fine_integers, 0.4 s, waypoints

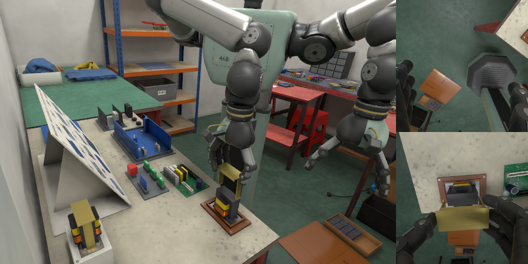R 488 117 149, 0 0 -100, -49 -87 0, 66, tips 0 -42 145, 23 36 147, 0 42 147, -23 37 146. L 425 366 190, 0 0 -100, 0 -100 0, 126, tips 0 76 145, 23 -74 147, 0 -74 147, -23 -74 147. Base. Camera 990 237 495, -83 -36 -43, -43 90 6
48838,11725,14896,-30363,7881,0,6594,0,-4159,14520,2303,3608,14661,0,4205,14674,-2303,3715,14617,42456,36554,18962,31399,-5,-21,12610,0,7574,14486,2303,-7408,14653,0,-7408,14653,-2303,-7408,14653,0,0,0

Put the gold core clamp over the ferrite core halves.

48744,11782,14520,-30371,7878,1,5062,0,-3613,14471,2303,3625,14628,0,3454,14628,-2303,3615,14617,42468,36524,18963,31408,-6,-7,12610,0,7575,14486,2303,-7409,14652,0,-7410,14652,-2303,-7410,14652,-9,-29,-2
